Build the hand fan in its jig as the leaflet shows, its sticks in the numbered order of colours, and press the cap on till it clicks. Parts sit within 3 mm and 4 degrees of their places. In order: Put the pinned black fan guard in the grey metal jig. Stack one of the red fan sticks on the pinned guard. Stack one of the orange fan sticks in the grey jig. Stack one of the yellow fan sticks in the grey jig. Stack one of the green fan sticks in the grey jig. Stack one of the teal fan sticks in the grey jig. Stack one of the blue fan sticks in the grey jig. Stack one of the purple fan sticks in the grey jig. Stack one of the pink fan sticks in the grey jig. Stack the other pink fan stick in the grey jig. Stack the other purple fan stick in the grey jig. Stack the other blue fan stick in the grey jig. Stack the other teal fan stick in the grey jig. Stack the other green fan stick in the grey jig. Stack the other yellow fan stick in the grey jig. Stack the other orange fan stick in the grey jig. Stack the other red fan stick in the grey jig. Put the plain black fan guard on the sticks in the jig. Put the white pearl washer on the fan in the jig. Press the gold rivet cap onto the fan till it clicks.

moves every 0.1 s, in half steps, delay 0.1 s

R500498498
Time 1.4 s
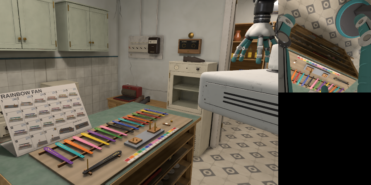C513 R622512462500600500413500451158t500410647i585472647m553573647r447573647l415472647e593402376

B502498502
B508492509
B516483517
B524475526
B532469533
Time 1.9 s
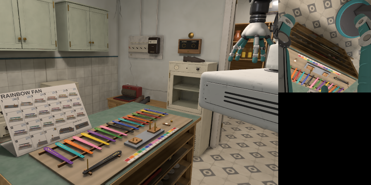C513 R618511470500600500415500447158t500410647i585472647m553573647r447573647l415472647e594402385

B538463539
B542459544
B545456548
B547455550
B548454550
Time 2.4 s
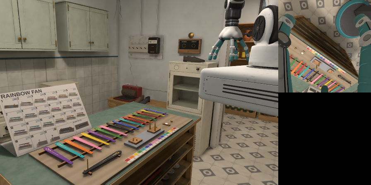C513 R604512505500600500425500434158t500410647i585472647m553573647r447573647l415472647e594402415

B547456549
B544458546
B539462541
B533467535
B526474528
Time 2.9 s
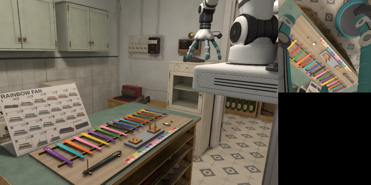C513 R583512536500600500437500422158t500410647i585472647m553573647r447573647l415472647e589402445

B519481521
B511489512
hold
hold
hold
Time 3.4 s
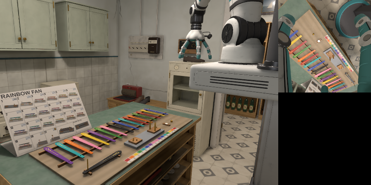C513 R577512541500600500440500420158t500410647i585472647m553573647r447573647l415472647e587402451

hold
hold
R502502500
R502510498e500510498
R502524498e500526498
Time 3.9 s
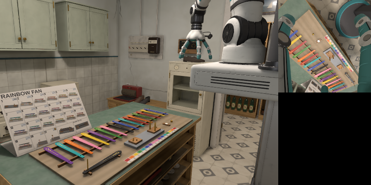C513 R578513542500600500440500420158t500410647i585472647m553573647r447573647l415472647e587403452

R500538498e500540500
R500548498e500544502
R500550498e500544504
R500544500e500542502
R502542500e500542500
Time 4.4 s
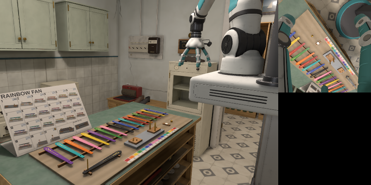C513 R578525542500600500440500420158t500410647i585472647m553573647r447573647l415472647e587414452

R502540498e500542498
R500540498e500542498
R500540498e500542500
R500540498e500542500
R502538498e500542498
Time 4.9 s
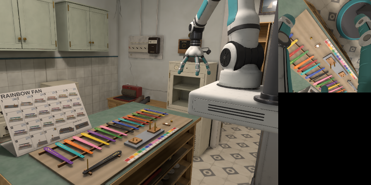C513 R578537541500600500440500420158t500410647i585472647m553573647r447573647l415472647e587426452

R502528498e501540494
R500514500e501526494
R500504500
hold
hold
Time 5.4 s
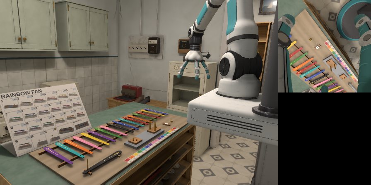C513 R578541542500600500440500420158t500410647i585472647m553573647r447573647l415472647e587431452

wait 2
Ri502499499l498499499
Ri510497495l490497495
Ri519494489l481494489
Ri518494489l482494489
Ri516495489l484495489
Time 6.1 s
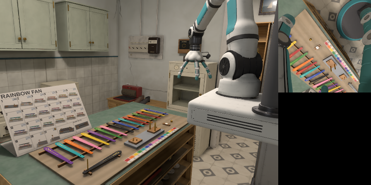C513 R578541542500600500440500420158t500410647i601467638m553573647r447573647l399467638e587431452

Ri512496491l488496491
hold
hold
R500498498
R495500491t500504500m498497500r502497500
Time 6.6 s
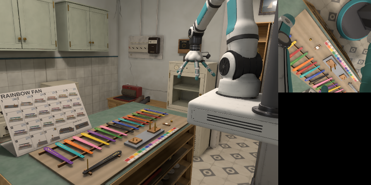C513 R578541542500600500440500420158t500410647i613463629m553573647r447573647l387463629e587431452

R488502484t500507500m496494500r504494500
R475506473t500510500m494492500r506492500
R462508461t500510500m494492500r506492500
R446512447t500509500m494492500r506492500
R433516434t500507500m494492500r506492500
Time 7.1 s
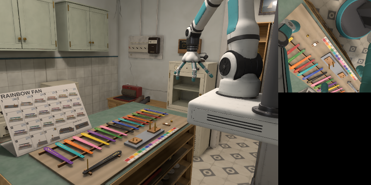C513 R569543533500600500440500420136t500424647i613463629m545562647r455562647l387463629e586430446

R424518424t500505500m494491500r506491500
R419520420t500505500m494491500r506491500
R417522418t500506500m494491500r506491500
R417522418t500507500m493491500r507491500
R417522418t500508500m493491500r507491500
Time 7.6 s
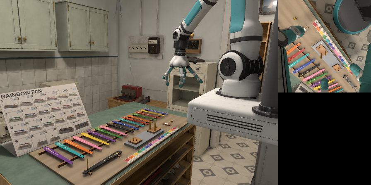C513 R547549512501600501440501420108t500433647i613463629m535548647r465548647l387463629e585429437

R417524418t500508500m493491500r507491500
R417524420t500508500m493491500r507491500
R417524420t500508500m493491497r507491497
R417526420t500509500m493490493r507490493
R417526420t500510499m493490489r507490489
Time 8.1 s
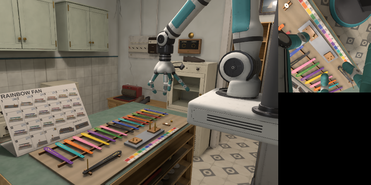C513 R524556489501600501440501420076t500446647i613463629m525534644r475534644l387463629e582429436

R417528420t500510499m494491489r506491489
R417528420t500511495m494492492r506492492
R417530420t500511491m494492496r506492496
R419530420t500511489m495493499r505493499
R419530420t500510491
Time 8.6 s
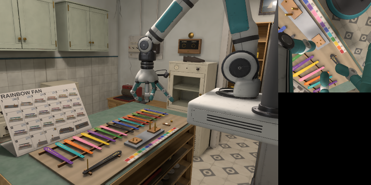C513 R501564467501600501440501420042t500464638i613463629m515521633r485521633l387463629e569431438

R419532422t500510495
R419534422t500509498
R419536422t500503500
R419540422t500497501i499500501m498497498r502497498l501500501
R420542424t500502500i500500499m500500499r500500499l500500499
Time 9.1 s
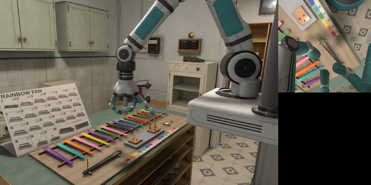C513 R479574446501600501440501420032t500473633i613463629m513518633r487518633l387463629e549438435

R424542426m500501500r500501500
R428544429t500504499
R433546436
R440546442i502499498l498499498
R449544452
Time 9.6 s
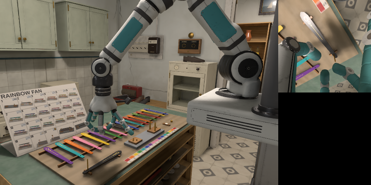C513 R460586427501600500440501420030t500476633i609464633m513519632r487519632l391464633e531450429

R457544457i502499498l498499498
R464544465i504499496l496499496
R471544472
R480540480
R488536484i503499498l497499498
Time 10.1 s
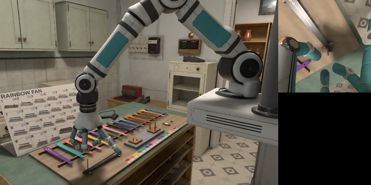C513 R450598418501600500440501420030t500477633i609464632m513519632r487519632l391464632e520461424

R495530491
R498524496i503499497l497499497
R500516498
R502508500
hold
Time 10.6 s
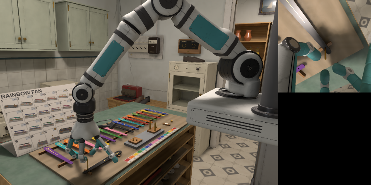C513 R449605416500600500440500420030t500477633i612463630m513519632r487519632l388463630e517466423

hold
R502498500
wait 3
R504496500
R506496501
hold
hold
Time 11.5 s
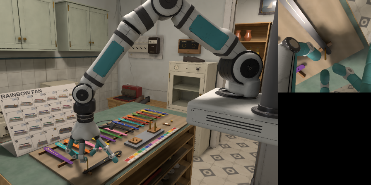C513 R449605416500600500440500420030t500477633i612463629m513519632r487519632l388463629e517466423

hold
R504508498t500504500m498497500r502497500
R504520498t500505500m498496500r502496500
R504524498t500505500m498496500r503496500
R502522500t500505500m497496500r503496500
